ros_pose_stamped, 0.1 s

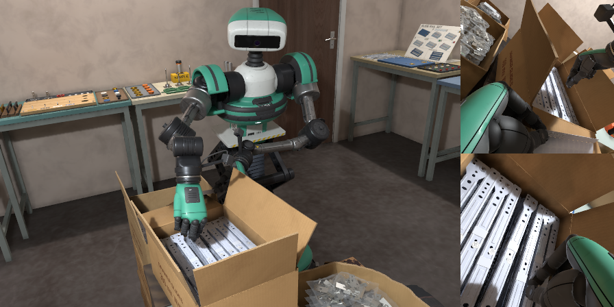R 641 -511 929, -21 -13 -97, 97 -19 -18, 0, tips 15 40 125, 17 50 125, 6 45 64, -10 42 57, -22 42 52. L 446 -361 923, 15 -97 -21, -98 -18 11, 0, tips 16 -43 124, 17 -52 126, 7 -45 63, -10 -43 56, -22 -42 51. Base. Camera 1391 -742 1483, -83 38 -40, 44 90 -5
right_pose: {position: {x: 0.6413, y: -0.5111, z: 0.9285}, orientation: {x: -0.760, y: -0.638, z: 0.122, w: 0.018}}
right_gripper: {position: 0.0000}
right_thumb: {thumb_x: 0.0150, thumb_y: 0.0396, thumb_z: 0.1248}
right_index: {index_x: 0.0168, index_y: 0.0501, index_z: 0.1252}
right_middle: {middle_x: 0.0065, middle_y: 0.0446, middle_z: 0.0637}
right_ring: {ring_x: -0.0099, ring_y: 0.0423, ring_z: 0.0567}
right_little: {little_x: -0.0220, little_y: 0.0417, little_z: 0.0519}
left_pose: {position: {x: 0.4464, y: -0.3608, z: 0.9229}, orientation: {x: 0.619, y: -0.471, z: 0.453, w: 0.436}}
left_gripper: {position: 0.0000}
left_thumb: {thumb_x: 0.0158, thumb_y: -0.0429, thumb_z: 0.1240}
left_index: {index_x: 0.0168, index_y: -0.0519, index_z: 0.1256}
left_middle: {middle_x: 0.0066, middle_y: -0.0448, middle_z: 0.0629}
left_ring: {ring_x: -0.0104, ring_y: -0.0428, ring_z: 0.0557}
left_little: {little_x: -0.0221, little_y: -0.0416, little_z: 0.0507}
base: {forward: 0.0000, left: 0.0000, turn_left: 0.000}

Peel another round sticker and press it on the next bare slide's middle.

right_pose: {position: {x: 0.6413, y: -0.5111, z: 0.9284}, orientation: {x: -0.761, y: -0.637, z: 0.122, w: 0.017}}
right_gripper: {position: 0.0004}
right_thumb: {thumb_x: 0.0159, thumb_y: 0.0485, thumb_z: 0.1217}
right_index: {index_x: 0.0176, index_y: 0.0444, index_z: 0.1236}
right_middle: {middle_x: 0.0065, middle_y: 0.0447, middle_z: 0.0637}
right_ring: {ring_x: -0.0099, ring_y: 0.0424, ring_z: 0.0564}
right_little: {little_x: -0.0217, little_y: 0.0418, little_z: 0.0520}
left_pose: {position: {x: 0.4465, y: -0.3606, z: 0.9229}, orientation: {x: 0.620, y: -0.471, z: 0.453, w: 0.435}}
left_thumb: {thumb_x: 0.0175, thumb_y: -0.0671, thumb_z: 0.1129}
left_index: {index_x: 0.0215, index_y: -0.0258, index_z: 0.1125}
left_ring: {ring_x: -0.0107, ring_y: -0.0422, ring_z: 0.0562}
left_little: {little_x: -0.0215, little_y: -0.0417, little_z: 0.0515}
